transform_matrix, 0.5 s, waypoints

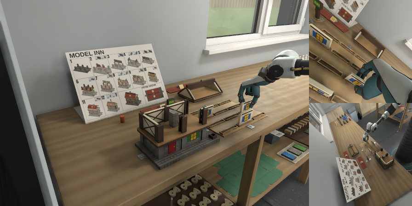R 430 -550 41, 0 0 -100, 94 -34 0, 20, tips 15 29 124, 24 64 126, 6 64 126, -10 41 66, -21 39 60. Base. Camera 266 332 400, 55 -73 -40, -80 -59 -2
matrix: 0.341 0.940 0.000 0.430 0.940 -0.341 0.002 -0.550 0.002 0.000 -1.000 0.041; gripper: 0.020; thumb: 0.015 0.029 0.124; index: 0.024 0.064 0.126; middle: 0.006 0.064 0.126; ring: -0.010 0.041 0.066; little: -0.021 0.039 0.060
base: 0.000 0.000 0.000

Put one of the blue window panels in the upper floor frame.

matrix: 0.341 0.940 0.000 0.430 0.940 -0.341 0.001 -0.550 0.001 -0.001 -1.000 0.041; gripper: 0.000; thumb: 0.015 0.039 0.125; index: 0.024 0.052 0.126; middle: 0.006 0.053 0.126; little: -0.021 0.039 0.059
